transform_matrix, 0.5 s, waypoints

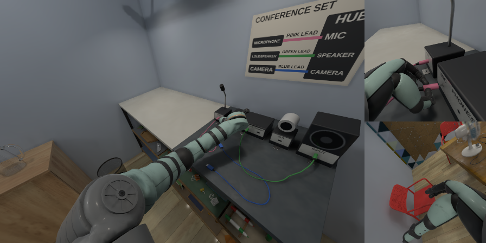R 149 -401 454, 91 -30 -29, -39 -83 -39, 81, tips 13 -10 103, 18 89 104, 3 90 105. L 705 374 40, 62 4 -78, 6 -100 -1, 2, tips 14 -26 91, 16 -44 93, 5 -38 52. Base. Head 49 27. Camera 160 70 502, 48 67 -56, 74 -65 -15
right matrix: 0.122 -0.394 0.911 0.149 -0.470 -0.831 -0.296 -0.401 0.874 -0.392 -0.287 0.454; gripper: 0.081; thumb: 0.013 -0.010 0.103; index: 0.018 0.089 0.104; middle: 0.003 0.090 0.105
left matrix: 0.779 0.063 0.624 0.705 0.045 -0.998 0.045 0.374 0.626 -0.007 -0.780 0.040; gripper: 0.002; thumb: 0.014 -0.026 0.091; index: 0.016 -0.044 0.093; middle: 0.005 -0.038 0.052
base: 0.000 0.000 0.000
head: 0.857 0.469

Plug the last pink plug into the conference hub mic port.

right matrix: 0.128 -0.396 0.909 0.149 -0.471 -0.831 -0.296 -0.401 0.873 -0.391 -0.293 0.454
left matrix: 0.776 0.108 0.621 0.710 0.080 -0.994 0.072 0.372 0.626 -0.006 -0.780 0.036; gripper: 0.000; thumb: 0.016 -0.037 0.086; index: 0.019 -0.032 0.085
base: 0.000 0.001 0.000
head: 0.855 0.468
